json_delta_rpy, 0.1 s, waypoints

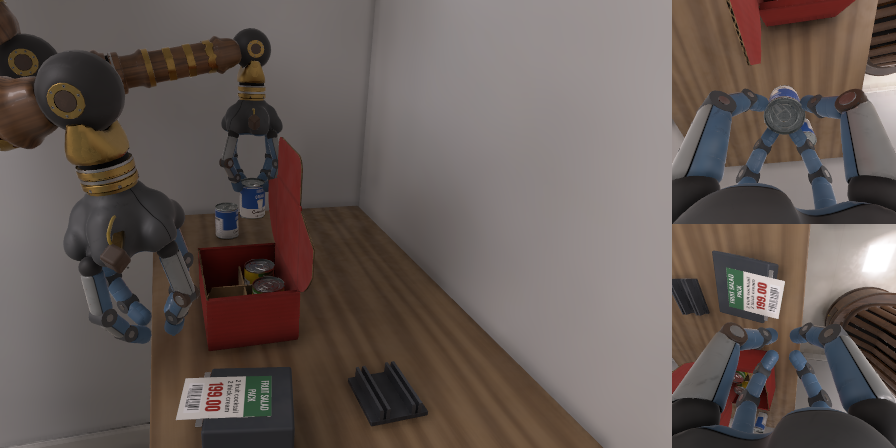R 523 -336 171, 19 3 -98, -69 72 -11, 32, tips 0 -26 179, 25 0 179, 0 25 178, -26 0 179. L 732 180 182, -1 -7 -100, -79 -61 5, 49, tips 0 45 179, 44 0 179, 1 -24 178, -25 0 178. Base. Camera 545 -928 532, 31 87 -37, 95 -31 6

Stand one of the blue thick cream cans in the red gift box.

{"right": {"position": {"x": 23.9, "y": 4.0, "z": 15.3}, "rotation": {"roll": -1.7, "pitch": -1.3, "yaw": -0.2}, "thumb": {"thumb_x": 0.0, "thumb_y": -0.2, "thumb_z": -0.6}, "index": {"index_x": 0.3, "index_y": -0.1, "index_z": 0.1}, "middle": {"middle_x": 0.0, "middle_y": 0.3, "middle_z": 0.1}, "ring": {"ring_x": 0.0, "ring_y": 0.0, "ring_z": -0.6}}, "left": {"position": {"x": -15.8, "y": -7.3, "z": 1.4}, "rotation": {"roll": -0.1, "pitch": 0.2, "yaw": -5.3}, "grip": 0.18, "thumb": {"thumb_x": 0.0, "thumb_y": -13.2, "thumb_z": -4.6}, "index": {"index_x": -18.3, "index_y": 2.2, "index_z": -6.2}, "middle": {"middle_x": 2.6, "middle_y": 13.9, "middle_z": -7.0}, "ring": {"ring_x": 12.1, "ring_y": 3.8, "ring_z": -6.0}}, "base": {"forward": -0.5, "left": 0.0, "turn_left": 0.0}}
